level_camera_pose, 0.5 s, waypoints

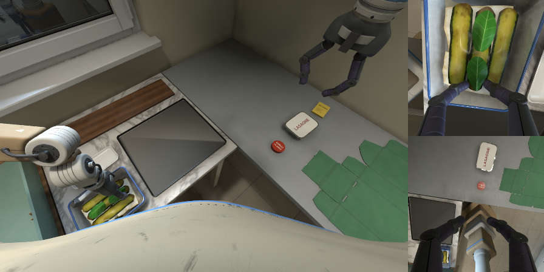R 270 274 297, 0 100 0, 73 0 -69, 41, tips 0 -29 146, 0 28 147. L -308 607 117, 0 100 0, -79 0 61, 26, tips 0 22 146, 0 -21 146. Base. Head 0 60. Camera 663, 0 87 50, 100 0 0
R568568324500600500573500431041t500500500i500500500 L423652279500600500421500561026t500500500i500500500 B500500500 E500500

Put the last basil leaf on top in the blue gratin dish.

R567568324500600500573500431041 L429636289500600500421500561042t500512500i500488500 E500499
